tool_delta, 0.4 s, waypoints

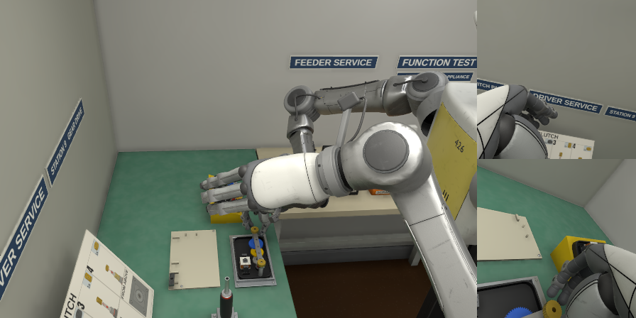R 88 904 932, -2 100 2, -76 -3 65, 30, tips 15 27 134, 26 73 135, 6 73 135, -11 45 65. L 25 382 495, -32 67 67, 91 3 41, 104, tips 9 10 133, 25 -112 135, 7 -113 135, -11 -113 131. Camera 1776, 2 56 83, 100 -4 0

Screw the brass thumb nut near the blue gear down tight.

R500500488500501456501t500500500i500500500m500501500r500499505 L500500500500500500500
